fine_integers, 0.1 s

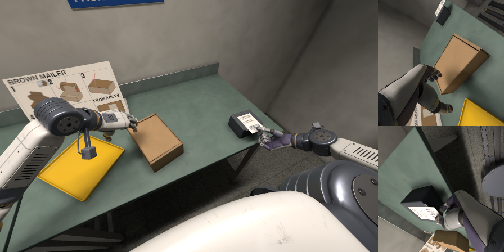R 342 -501 75, 92 40 0, 0 0 -100, 0, tips 15 37 124, 17 53 126, 6 44 74, -10 40 66, -21 39 59. L 526 56 154, 35 12 -93, -16 98 7, 80, tips 15 1 124, 21 -94 126, 4 -94 125, -12 -95 122, -28 -96 106. Base. Head -26 49. Camera 120 -34 578, 59 -28 -76, -44 -90 0
34186,-50102,7550,-13757,8949,-9015,0,1493,3672,12406,1658,5307,12557,618,4371,7381,-993,4014,6568,-2115,3914,5940,52573,5566,15421,-2102,27622,1383,8015,1477,80,12418,2124,-9438,12564,394,-9431,12531,-1225,-9528,12195,-2777,-9557,10612,0,0,0,-4516,8607

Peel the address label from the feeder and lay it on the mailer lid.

34185,-50101,7597,-13763,8985,-8981,49,1544,4442,12257,1769,4727,12349,616,4378,7376,-1002,4069,6507,-2083,3912,5932,52570,5562,15424,-2101,27622,1382,8013,1491,80,12401,2122,-9445,12560,393,-9429,12497,-1227,-9509,12196,-2778,-9562,10609,-1,6,0,-4511,8607
